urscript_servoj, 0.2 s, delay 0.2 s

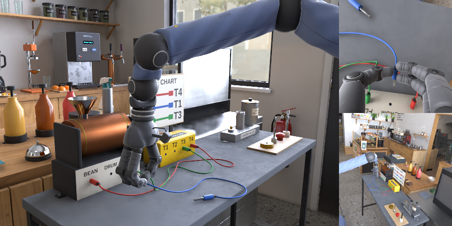R joints 116 9 -112 97 -68 22 71, 747 105 51, 3 2 -100, -28 96 1, 4, tips 0 -15 159, 15 10 160, -15 13 161. Torso joints 565. Base. Camera 87 552 397, 76 -63 -19, -64 -77 1
servoj([2.0306, 0.1619, -1.9562, 1.6884, -1.1943, 0.3806, 1.2379])
rq_move(248)
set_thumb([0.000, -0.015, 0.159])
set_index([0.015, 0.010, 0.160])
set_middle([-0.015, 0.013, 0.161])
set_torso([0.565])
set_base([0.000, 0.000, 0.0000])

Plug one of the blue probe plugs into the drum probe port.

servoj([2.0154, 0.1509, -1.9595, 1.6742, -1.1908, 0.3585, 1.2626])
rq_move(255)
set_thumb([0.000, -0.002, 0.151])
set_index([0.015, 0.001, 0.155])
set_middle([-0.015, 0.001, 0.154])
set_base([0.000, 0.000, 0.0003])
